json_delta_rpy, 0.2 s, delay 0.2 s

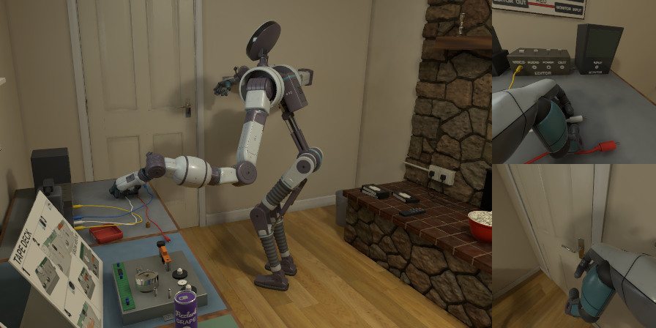R 605 -399 1114, 14 56 -82, 96 -26 -1, 14, tips 24 35 133, 26 83 135, 9 55 93. L 508 820 779, 44 -37 -82, -64 -77 0, 14, tips 25 -34 133, 26 -82 135, 8 -54 93. Base. Camera -670 2229 1446, 36 -89 -28, -93 -38 1

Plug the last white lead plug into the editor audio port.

{"left": {"position": {"x": 0.5, "y": -0.2, "z": 0.1}, "grip": 0.06, "thumb": {"thumb_x": 0.6, "thumb_y": -2.1, "thumb_z": -0.4}, "index": {"index_x": 0.5, "index_y": 3.8, "index_z": 0.1}}}
